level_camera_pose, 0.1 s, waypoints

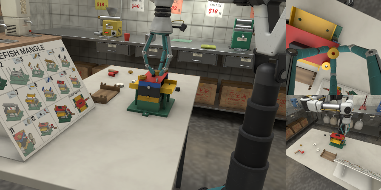R 72 238 940, 0 100 1, -40 1 -92, 21, tips 0 -17 198, 14 9 199, -14 8 199. Base. Camera 413, 2 34 94, 100 -6 0
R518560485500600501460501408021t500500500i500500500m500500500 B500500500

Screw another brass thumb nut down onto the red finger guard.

R518560485500600500460500408007t500519494i475485488m525485489
